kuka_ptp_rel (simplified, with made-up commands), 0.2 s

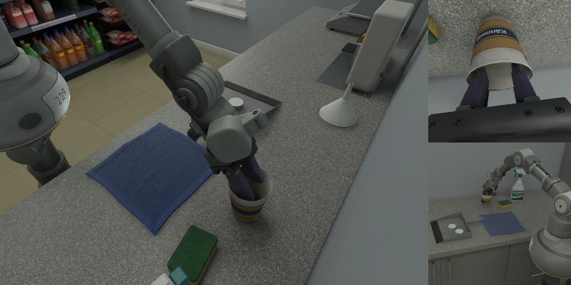R joints 29 65 -6 71 7 13 1, 636 -394 1015, 41 -32 -85, 61 80 0, 38. Torso joints 313. Camera 520 -688 1440, 10 71 -70, 99 -14 0

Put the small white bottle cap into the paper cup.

PTP_REL {A1 -0.02, A2 -0.50, A3 0.00, A4 0.46, A5 -0.02, A6 0.04, A7 -0.02}
GRIP(46.9)
